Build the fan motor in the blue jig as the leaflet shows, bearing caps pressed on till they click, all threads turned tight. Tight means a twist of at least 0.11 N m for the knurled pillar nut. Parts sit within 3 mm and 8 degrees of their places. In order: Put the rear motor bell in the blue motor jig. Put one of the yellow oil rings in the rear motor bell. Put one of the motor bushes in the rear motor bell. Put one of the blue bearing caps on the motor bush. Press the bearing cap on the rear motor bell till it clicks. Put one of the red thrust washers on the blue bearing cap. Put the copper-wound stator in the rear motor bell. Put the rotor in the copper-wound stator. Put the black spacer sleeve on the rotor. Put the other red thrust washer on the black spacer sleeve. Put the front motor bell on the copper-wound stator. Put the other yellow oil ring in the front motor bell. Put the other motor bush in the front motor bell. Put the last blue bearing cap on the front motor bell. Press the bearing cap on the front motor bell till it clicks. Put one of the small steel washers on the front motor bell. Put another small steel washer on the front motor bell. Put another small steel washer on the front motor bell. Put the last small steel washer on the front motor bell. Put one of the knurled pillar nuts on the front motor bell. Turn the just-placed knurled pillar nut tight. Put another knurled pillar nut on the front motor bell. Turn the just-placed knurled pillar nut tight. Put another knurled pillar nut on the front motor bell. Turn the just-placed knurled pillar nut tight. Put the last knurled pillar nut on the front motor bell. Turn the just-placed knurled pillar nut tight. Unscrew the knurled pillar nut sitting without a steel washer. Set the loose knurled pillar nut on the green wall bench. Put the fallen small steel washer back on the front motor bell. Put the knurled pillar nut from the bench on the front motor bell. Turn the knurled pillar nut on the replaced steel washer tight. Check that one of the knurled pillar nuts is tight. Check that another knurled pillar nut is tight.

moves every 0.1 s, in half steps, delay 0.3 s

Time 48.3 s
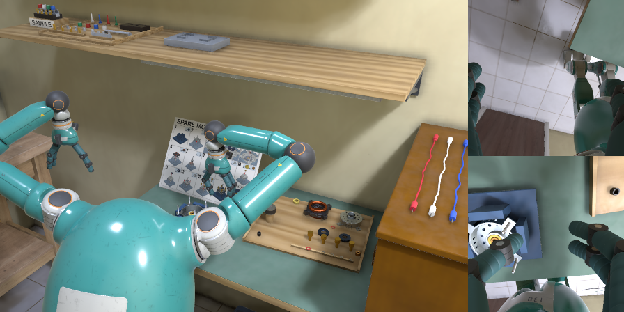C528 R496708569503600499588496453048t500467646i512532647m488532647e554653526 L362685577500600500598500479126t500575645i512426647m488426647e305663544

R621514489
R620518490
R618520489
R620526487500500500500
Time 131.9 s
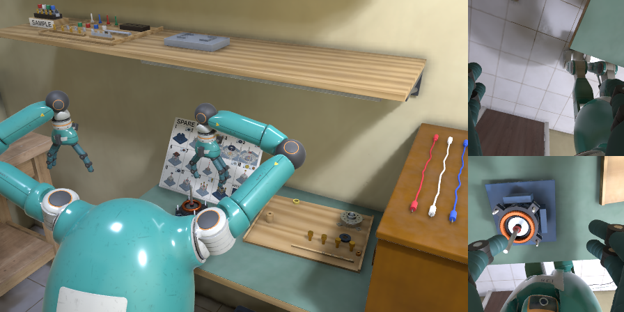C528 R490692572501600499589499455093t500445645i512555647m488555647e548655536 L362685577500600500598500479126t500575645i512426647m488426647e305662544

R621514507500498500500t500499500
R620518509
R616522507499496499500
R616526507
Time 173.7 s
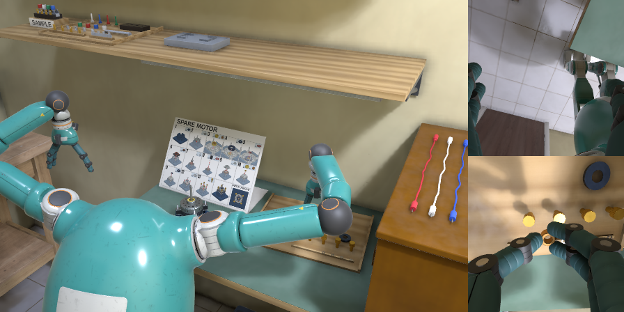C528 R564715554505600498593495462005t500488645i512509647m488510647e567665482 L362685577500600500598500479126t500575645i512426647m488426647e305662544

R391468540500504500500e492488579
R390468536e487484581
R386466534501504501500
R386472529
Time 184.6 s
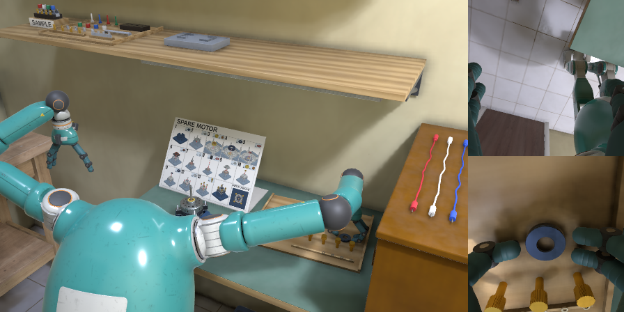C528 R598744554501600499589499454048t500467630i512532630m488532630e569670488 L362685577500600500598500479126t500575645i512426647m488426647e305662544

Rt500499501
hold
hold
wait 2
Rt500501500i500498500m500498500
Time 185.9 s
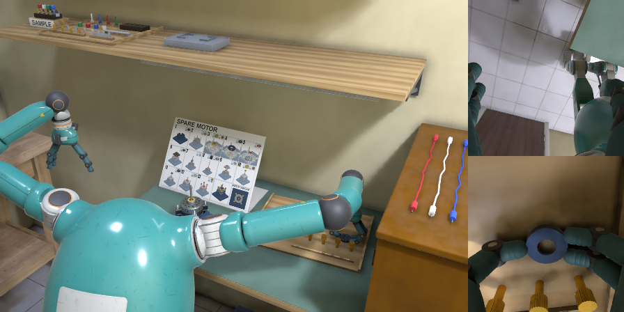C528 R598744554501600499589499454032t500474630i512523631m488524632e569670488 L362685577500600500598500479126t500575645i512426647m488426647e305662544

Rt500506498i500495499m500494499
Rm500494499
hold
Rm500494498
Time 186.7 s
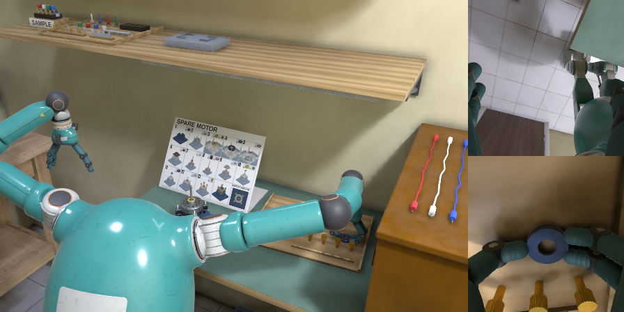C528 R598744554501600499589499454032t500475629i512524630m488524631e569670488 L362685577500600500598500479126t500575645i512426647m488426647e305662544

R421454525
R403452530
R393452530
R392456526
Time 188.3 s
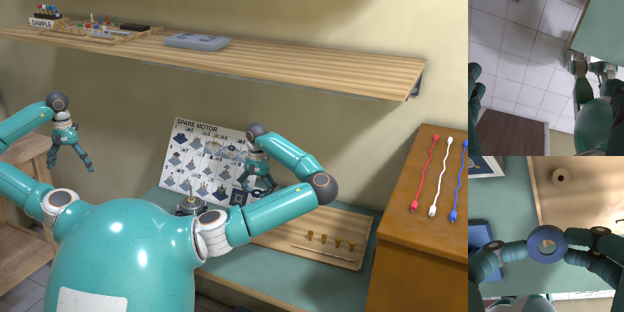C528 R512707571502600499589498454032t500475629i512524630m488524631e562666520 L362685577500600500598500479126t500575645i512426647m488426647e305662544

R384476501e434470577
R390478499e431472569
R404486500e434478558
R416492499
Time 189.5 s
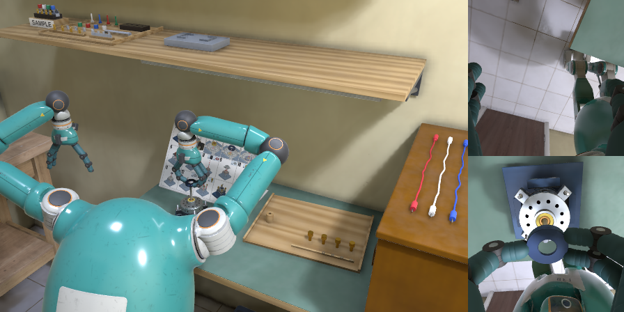C528 R465700571501600499589499454032t500475629i512524630m488524631e534658552 L362685577500600500598500479126t500575645i512426647m488426647e305662544

R499544501
R500550500
R500550500
R500544500
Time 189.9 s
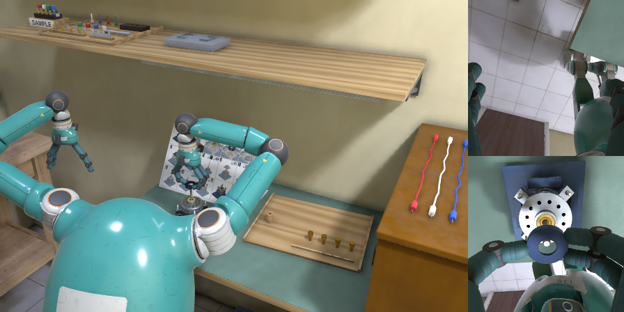C528 R464705571501600499589499454032t500475629i512524630m488524631e534661553 L362685577500600500598500479126t500575645i512426647m488426647e305662544

R499526501
hold
R500500500
hold
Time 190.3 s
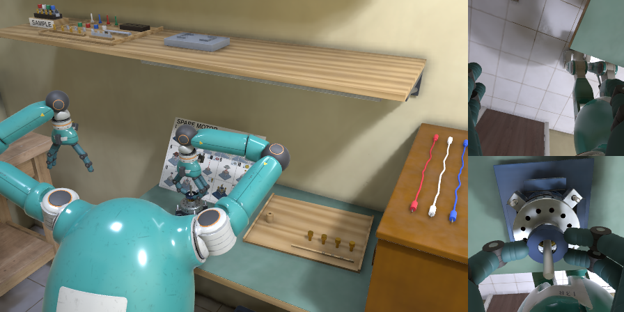C528 R464715571501600499589499454032t500475629i512524630m488524631e535665554 L362685577500600500598500479126t500575645i512426647m488426647e305662544

hold
R499504499
R499506499
R500508500
R500508500
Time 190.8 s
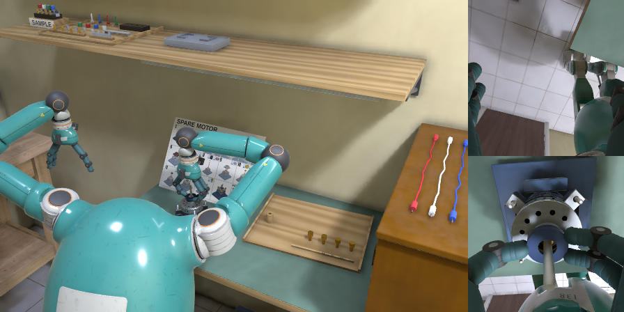C528 R464715571501600499589499454032t500475629i512524630m488524631e535665554 L362685577500600500598500479126t500575645i512426647m488426647e305662544

R500510500
R500508500
R500504500t500505499i500495498m500494497
hold
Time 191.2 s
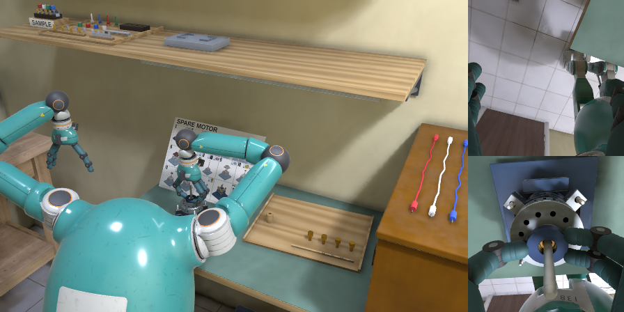C528 R464717571501600499589499454032t500475629i512524630m488524631e535666554 L362685577500600500598500479126t500575645i512426647m488426647e305662544

R500502500
hold
Rt500504499i500496499m500496499
Rt500501500i500499500m500498500
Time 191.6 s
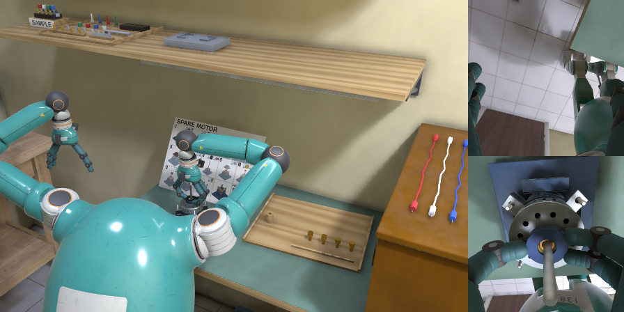C528 R464717571501600499589499454035t500473630i512525630m488525630e535667554 L362685577500600500598500479126t500575645i512426647m488426647e305662544

Rt500499500i500501500m500501500
Rt500498500i500502500m500502500
Rt500497500i500503500m500504500
Rt500497500i500503500
hold
Ri500502500
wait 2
R500498500
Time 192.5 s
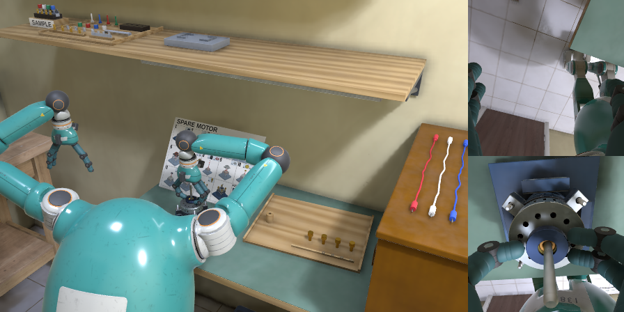C528 R464718571501600499589499454042t500470630i512529630m488528630e535667554 L362685577500600500598500479126t500575645i512426647m488426647e305662544

R500492500
R500486500t500506499i500496500m500496500
R501482499t500513499i500488500m500488500
R501484499500500497500t500512500
Rt500501500i500499500m500499500
R500498500t500498499i500500499m500500499
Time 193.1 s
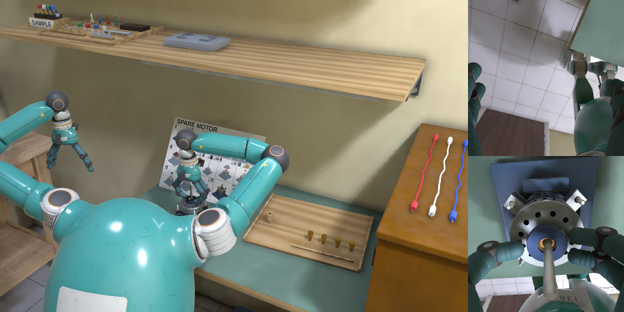C528 R464716571501600499589499454037t500473629i512527630m488527630e535666554 L362685577500600500598500479126t500575645i512426647m488426647e305662544

Rt500497500i500497500m500497500
Rt500502500
Rt500504501i500496501m500496501
Rt500501500i500500501m500500501
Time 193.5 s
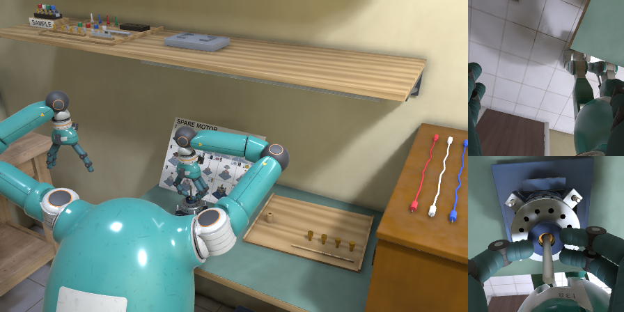C528 R464714571502600499589498454025t500479629i512521630m488520630e535665554 L362685577500600500598500479126t500575645i512426647m488426647e305662544

Rt500502499i500498499m500498499
R501502501t500500499i500499500m500499500
R501506501t500502499i500497499m500497499
R500508500t500502501i500499500m500499500
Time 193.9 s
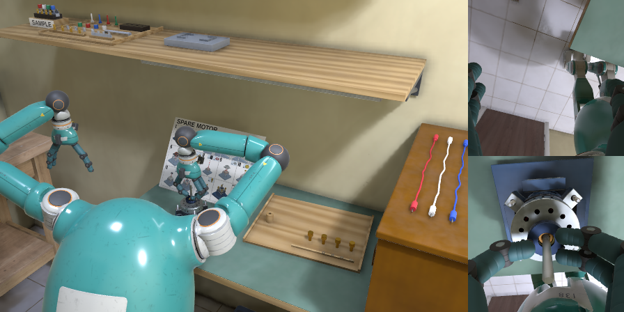C528 R464714571502600499589498454019t500481629i512517631m488516631e535665554 L362685577500600500598500479126t500575645i512426647m488426647e305662544

R500510500t500502500i500499500m500499500
R500510500t500501500m500501500e501500499
R500510500t500501500e501498499
R500514500t500500502m500500501
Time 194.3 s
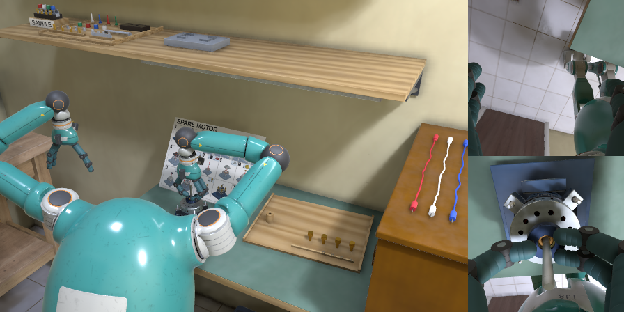C528 R465715571502600499589498454015t500483629i512515630m488515630e535666554 L362685577500600500598500479126t500575645i512426647m488426647e305662544

R500518500t500500501
R501520499t500502500i500498500m500498500
R501524499t500504499i500496499m500496499
R501528499t500505499i500495499
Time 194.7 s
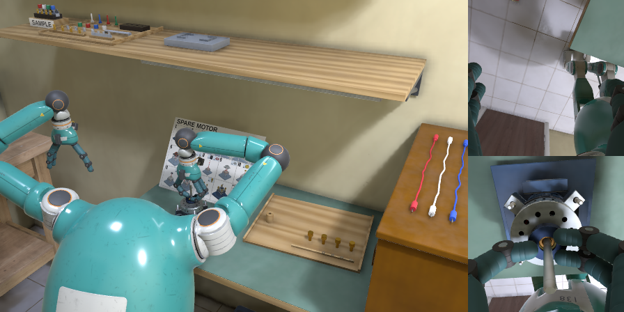C528 R464716571502600500589498454014t500484628i512515630m488515629e535665554 L362685577500600500598500479126t500575645i512426647m488426647e305662543

R500530500
R499530501
R499500501
hold
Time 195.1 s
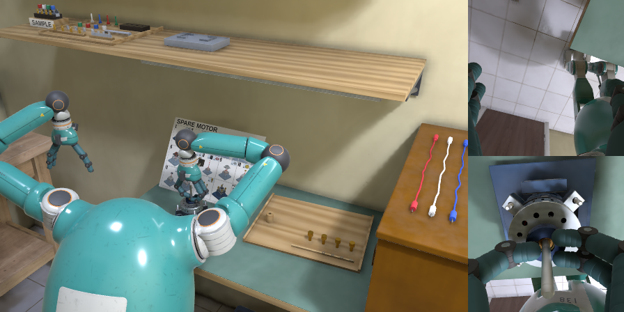C528 R465716571502600500589498454009t500488626i512513627m488513627e535665554 L362685577500600500598500479126t500575645i512426647m488426647e305662543

Rt500502500m500497500
Rm500498500
hold
Rt500502500i500497500m500497500
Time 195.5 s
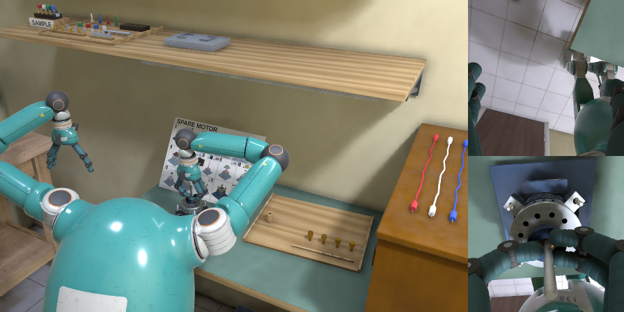C528 R464716571502600499589498454005t500489626i512510628m488511628e535665554 L362685578500600500598500479126t500575645i512426647m488426647e305662544

R499490499i500498500m500498500
R499466499t500498501i500502501m500502501
R507442499t500495502i500505502m500505502
R523426499t500494503i500507503m500506503
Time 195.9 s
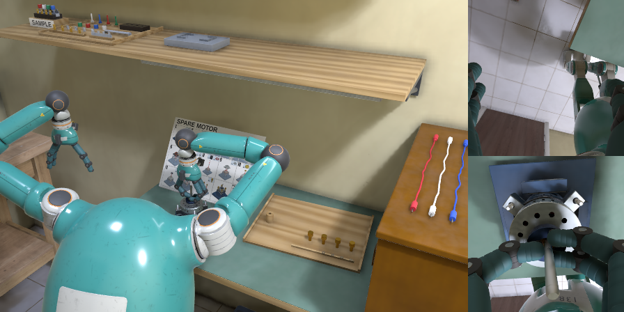C528 R464715571502600499589498454001t500490627i512508628m488509628e535665554 L362685577500600500598500479126t500575645i512426647m488426647e305662544

R550434499500498500500i500505502m500504502
R587464498t500497501
R611494495499498501500t500499500i500501500
R617510490499496501500e582516417
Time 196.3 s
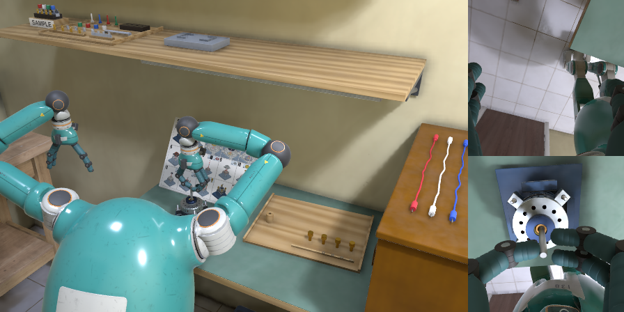C528 R472701571502600500589498455013t500484630i512514631m488514630e538660550 L362685577500600500598500479126t500575645i512426647m488426647e305662544

R616518486
R614522481500498500500
R613526477500498500500
R611528474
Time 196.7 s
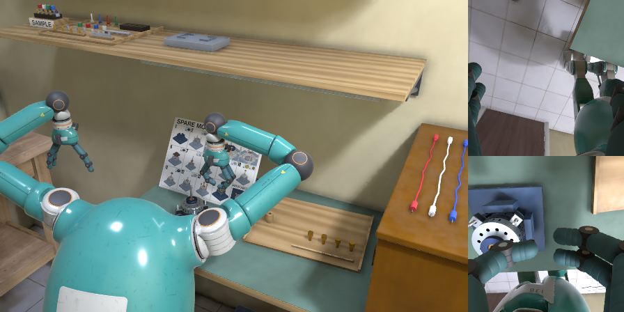C528 R494703569501600499590499456014t500483629i512515631m488514631e555663532 L362685577500600500598500479126t500575645i512426647m488426647e305662544

R610530470499496499500
R608532465
R607534461501496499500
R605536458
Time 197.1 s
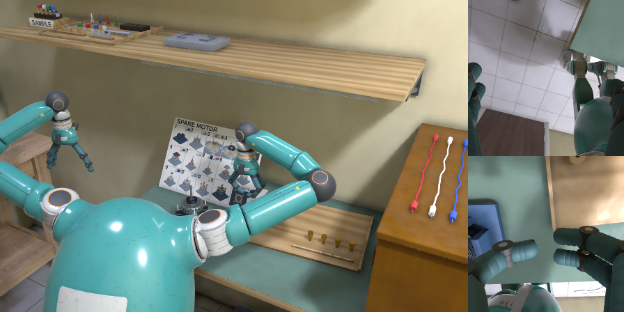C528 R521709563501600499591499458014t500483629i512515631m488515631e566667510 L362685577500600500598500479126t500575645i512426647m488426647e305662543

R602538455500498500500
R599540452499498499500
R598542448499496499500e485486414
R594544443e482488422
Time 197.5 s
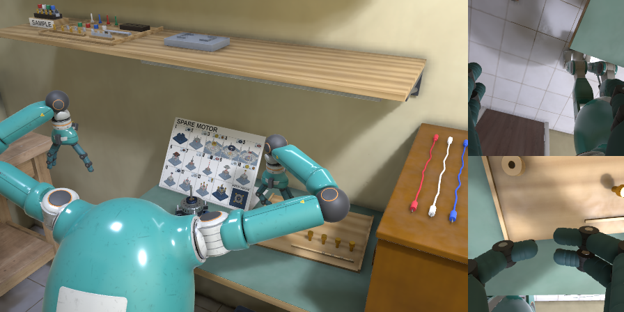C528 R541716555501600500591499460014t500483629i512515631m488515631e568665486 L362685577500600500598500479126t500575645i512426647m488426647e305662543

R588546443500498500500e480490432
R583550443500498500500e481490445
R570550449e484492458
R555546457501498499500
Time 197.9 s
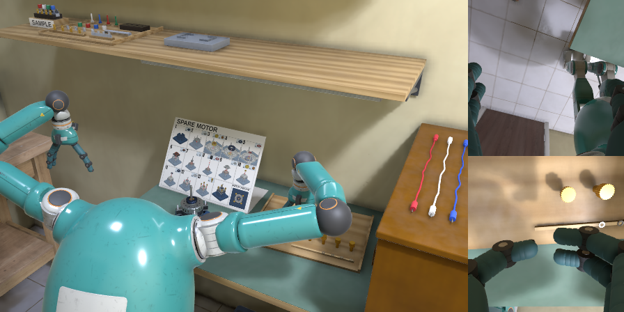C528 R561726543501600499592499461015t500483629i512515631m488515631e564662469 L362685577500600500598500479126t500575645i512426647m488426647e305662544

R540544467
R528540478499498499500
R515532487
R504516496
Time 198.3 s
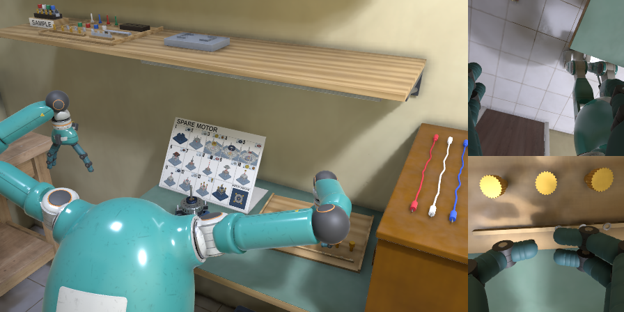C528 R574736534501600500593499462015t500483629i512515631m488515631e561661462 L362685577500600500598500479126t500575645i512426647m488426647e305662543

hold
hold
R500500500
R500502500
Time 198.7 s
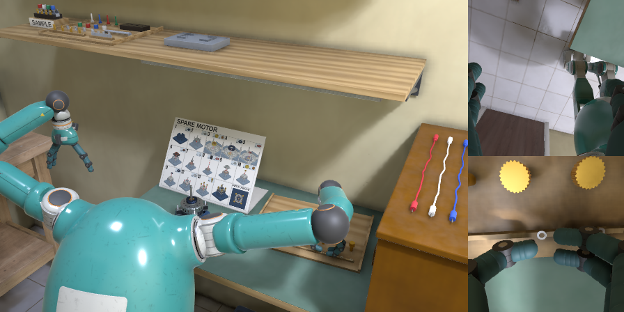C528 R576740532501600499593499463015t500483629i512515631m488515631e561660463 L362685577500600500598500479126t500575645i512426647m488426647e305662543

R496504501
R496506501
R499508501
R500510500
R500510500
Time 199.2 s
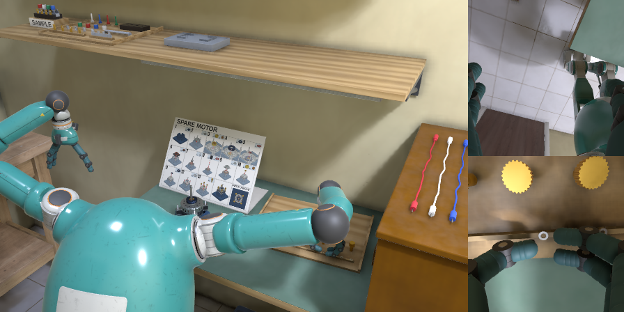C528 R575741532501600500593499463015t500483629i512515631m488515631e561660463 L362685577500600500598500479126t500575645i512426647m488426647e305662543

R500508500
R500500500
hold
hold
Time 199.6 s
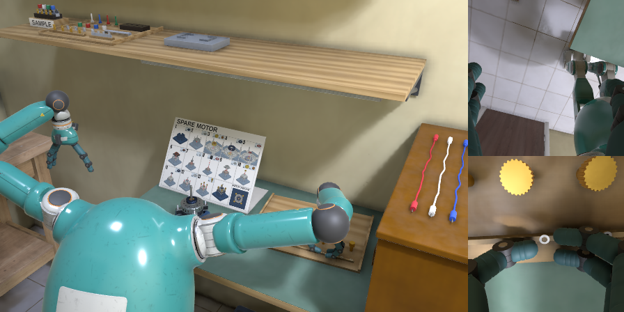C528 R575742532501600499593499463014t500484629i512515630m488515631e561661463 L362685577500600500598500479126t500575645i512426647m488426647e305662543

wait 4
R500498500
R499496499
hold
R500502500
R500506500
R500508500
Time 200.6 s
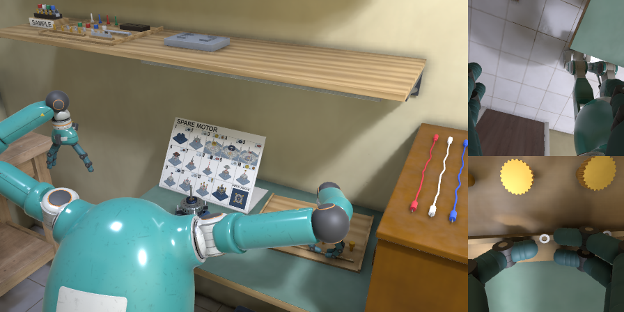C528 R575742532501600499593499463014t500484629i512515631m488515631e561660463 L362685577500600500598500479126t500575645i512426647m488426647e305662543

hold
R500500500
Rt500500501
hold
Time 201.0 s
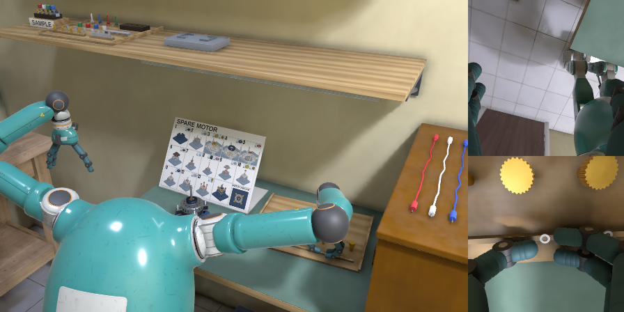C528 R575743532501600500593499463014t500484629i512515630m488515631e561660463 L362685577500600500598500479126t500575645i512426647m488426647e305662543

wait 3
Rt500505500i500495500m500495500
hold
Ri500495500m500495500
Rt500503500i500495500m500495500
Rt500503500i500495500m500495500
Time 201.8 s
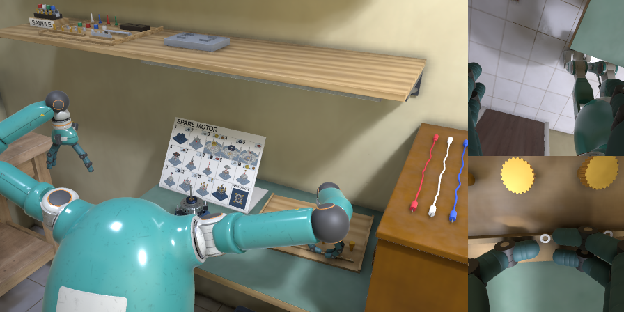C528 R575742532501600499593499463006t500488629i512511631m488511631e561660463 L362685577500600500598500479126t500575645i512426647m488426647e305662543

Rt500499500i500499500m500498500
Rt500500499i500498499m500500499
hold
Rt500503499i500497499m500499499
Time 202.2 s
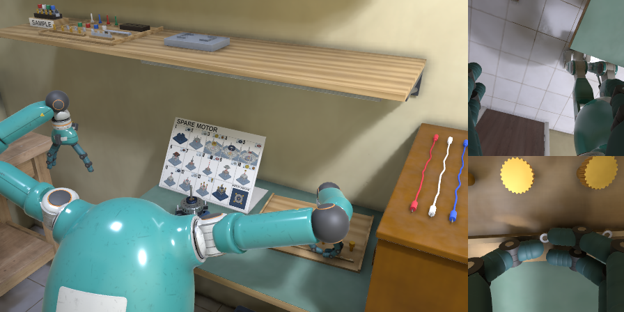C528 R575742532501600499593499463002t500489630i512509631m488506631e561660463 L362685577500600500598500479126t500575645i512426647m488426647e305662543

hold
hold
Rt500502499
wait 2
R491482508
R480462520500498500500
R461454537500496500500
R442456552500494500500
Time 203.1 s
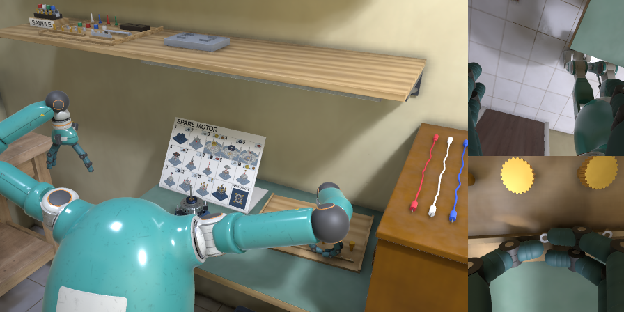C528 R574741533501600499593499463002t500489630i512509631m488506630e561660463 L362685577500600500598500479126t500575645i512426647m488426647e305662543

R421458562500492500500
R408460565500492500500
R401462563501492501500
R396464557501492501500
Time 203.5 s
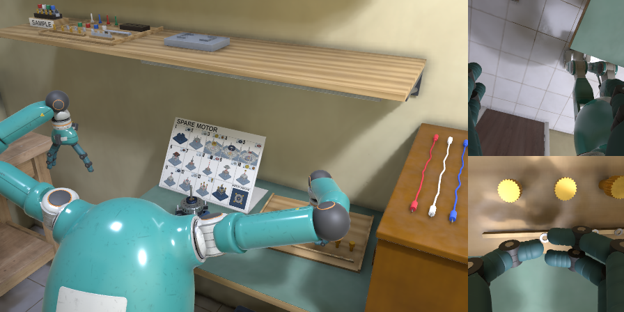C528 R565733541501600500594499466002t500489630i512509631m488506630e564661470 L362685577500600500598500479126t500575645i512426647m488426647e305662543

R391468551500492500500
R388470546500492500500
R387472538501492501500e500512599
R383474531500490503500
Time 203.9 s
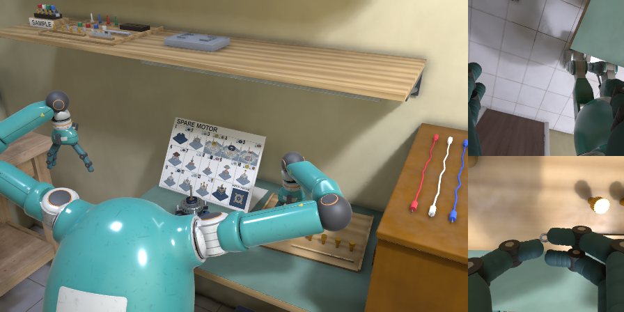C528 R540724555502600500596498473002t500489630i512509631m488506630e568665487 L362685577500600500598500479126t500575645i512426647m488426647e305662543

R381474523499490501500
R379478517500492500500
R379480508501492501500
R378482498501492501500e448490605
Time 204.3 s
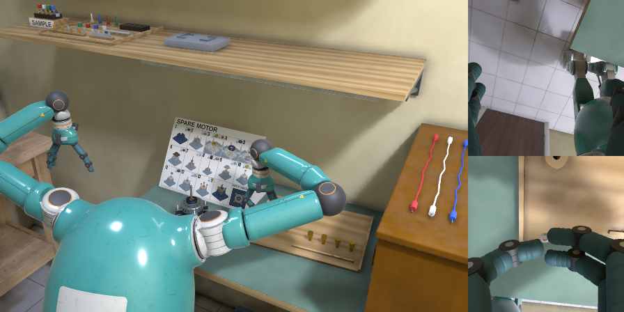C528 R518718561501600500598499479002t500489630i512509631m488506630e566668509 L362685577500600500598500479126t500575645i512426647m488426647e305662543

R383486491499492501500e442484597
R387490487499492501500e434482591
R402496483501492501500
R420502480501494501500
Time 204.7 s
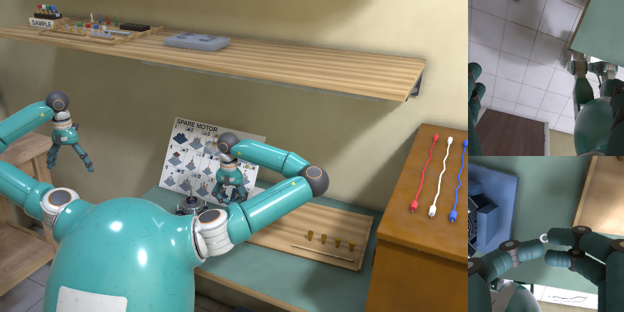C528 R492714562502600500599498485002t500489630i512509631m488506630e556666533 L362685577500600500598500479126t500575645i512426647m488426647e305662544

R443512484499496501500
R460518488
R479512494
R493504498501498501500
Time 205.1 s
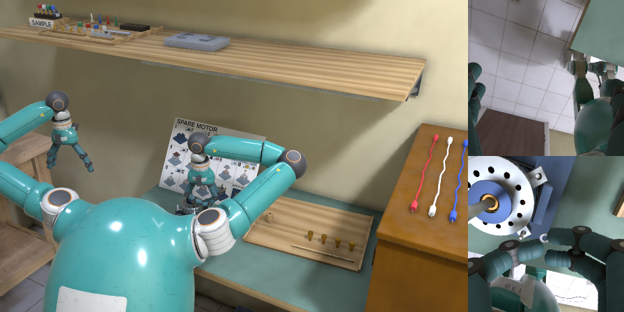C528 R471714558502600500600498491002t500489630i512509631m488506630e543664547 L362685577500600500598500479126t500575645i512426647m488426647e305662544

R500500500
R501500499500500500500
hold
hold
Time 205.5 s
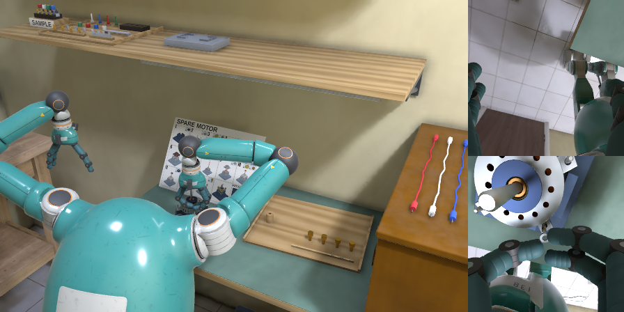C528 R469716557501600500600499492002t500489630i512509631m488506630e541665549 L362685577500600500598500479126t500575645i512426647m488426647e305662543

hold
R499504501
R497508503
R499510501
R500512500
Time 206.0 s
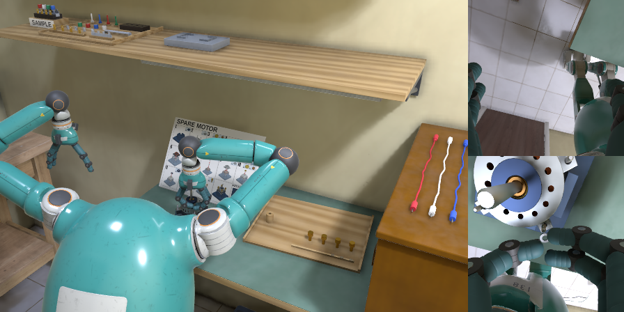C528 R469716557501600500600499491002t500489630i512509631m488506630e541665549 L362685577500600500598500479126t500575645i512426647m488426647e305662543

R500512500i500496497
R500510500
R500506500
hold
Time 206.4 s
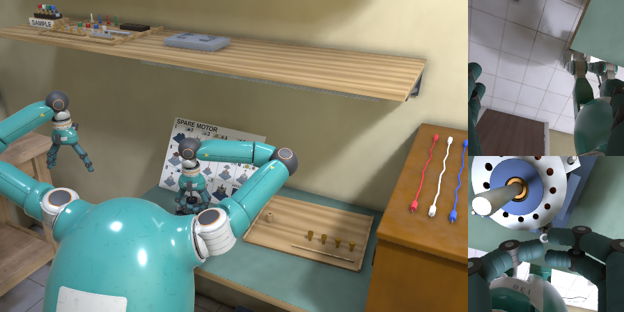C528 R468718557501600500600499491002t500489630i512509631m488506630e541666549 L362685577500600500598500479126t500575645i512426647m488426647e305662543

hold
Rt500501499i500498498
Rt500501500i500499500
Rt500499500i500501500m500501500
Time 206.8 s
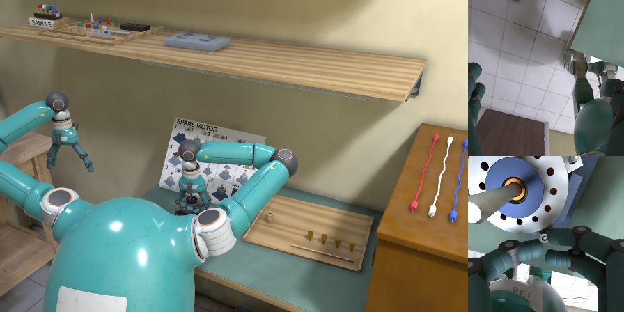C528 R468719557501600500600499491002t500489630i512509631m488506630e541667549 L362685577500600500598500479126t500575645i512426647m488426647e305662543

Rt500498500i500503500m500503500
Rt500496500i500504500m500504500
Ri500504500m500507501
hold
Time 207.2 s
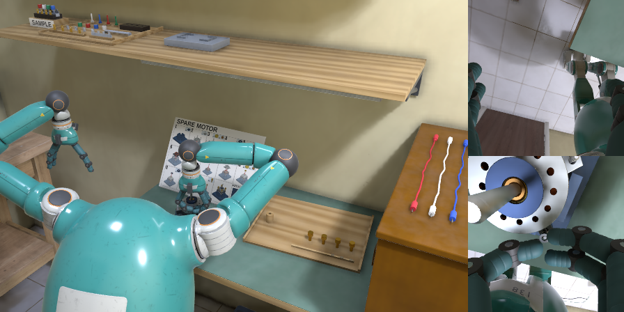C528 R468719557501600500600499491004t500488630i512510631m488507630e541667549 L362685577500600500598500479126t500575645i512426647m488426647e305662543

hold
hold
hold
hold
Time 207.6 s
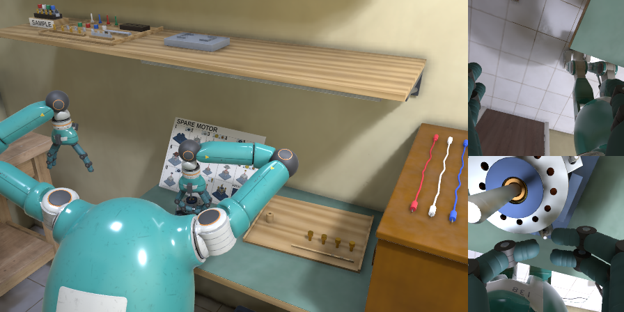C528 R468719557501600500600499491012t500485630i512514631m488513631e541667549 L362685577500600500598500479126t500575645i512426647m488426647e305662543

hold
R507476502t500499500i500501500m500501500
R518454505500502500500
R547454514500504500500m500501500
R579464523500506500500
R605478525500506500500e567504422
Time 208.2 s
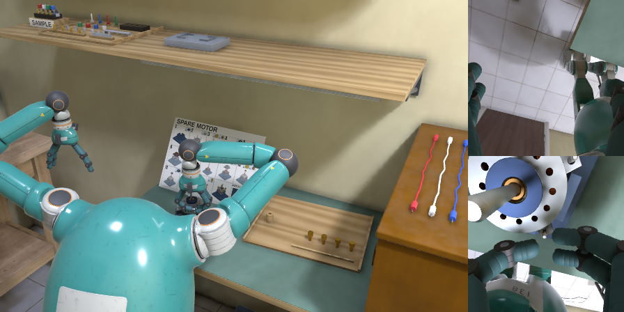C528 R469716558501600500600499491013t500484630i512514631m488514631e543665548 L362685577500600500598500479126t500575645i512426647m488426647e305662543

R618490521500508500500e569504406
R622502515500508500500
R621510507499508499500
R623514498499508499500
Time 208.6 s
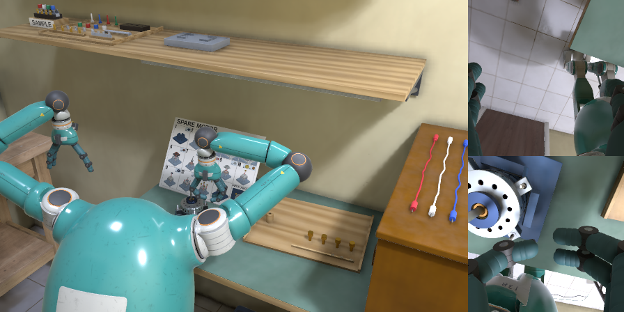C528 R488709562501600500599499487014t500484630i512515631m488515631e556665531 L362685577500600500598500479126t500575645i512426647m488426647e305662543

R622516490501508499500
R620520482501508499500
R619522475499508499500
R617526469499508499500
